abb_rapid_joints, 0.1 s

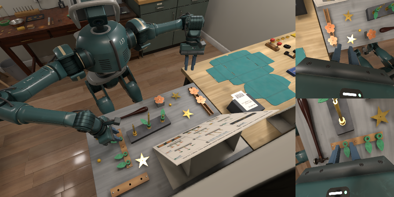R joints 113 61 -116 112 -71 62 -30, 441 -212 61, 11 35 -93, 96 -28 1, 30. L joints 98 70 -70 116 -78 92 9, 420 273 192, 27 -22 -93, -63 -77 0, 22. Torso joints 287. Base. Camera 749 -252 694, -49 36 -79, 62 78 -2
T_ROB_R: MoveAbsJ [113.4,61.1,-116.3,112.2,-71.4,61.5,-29.6], vmax, fine, tool0;
T_ROB_R: g_MoveTo 29.9;
T_ROB_L: MoveAbsJ [97.8,70.5,-70.3,116.2,-78.3,92.3,9.2], vmax, fine, tool0;
T_ROB_L: g_MoveTo 22.2;
Set_torso [286.9];
Set_base [0.0,0.0,0.0];

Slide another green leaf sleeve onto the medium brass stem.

T_ROB_R: MoveAbsJ [111.1,60.4,-116.8,111.9,-73.0,59.4,-29.9], vmax, fine, tool0;
